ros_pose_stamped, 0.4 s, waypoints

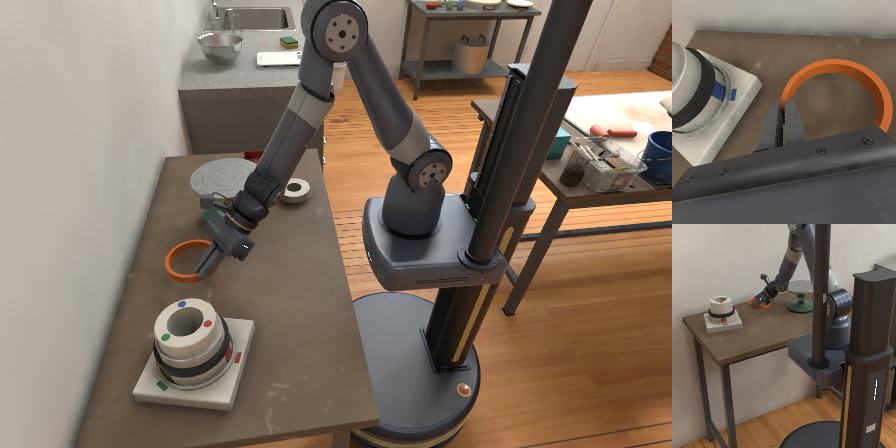R 555 149 63, 64 39 -66, 52 -86 0, 6. Base. Camera 357 750 700, -11 -75 -65, -99 12 3
pose: {position: {x: 0.5550, y: 0.1485, z: 0.0628}, orientation: {x: -0.878, y: -0.244, z: -0.397, w: 0.112}}
gripper: {position: 0.0064}
base: {forward: 0.0000, left: 0.0000, turn_left: 0.000}

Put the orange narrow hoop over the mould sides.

pose: {position: {x: 0.5404, y: 0.2021, z: 0.1451}, orientation: {x: -0.854, y: -0.313, z: -0.390, w: 0.145}}
gripper: {position: 0.0000}
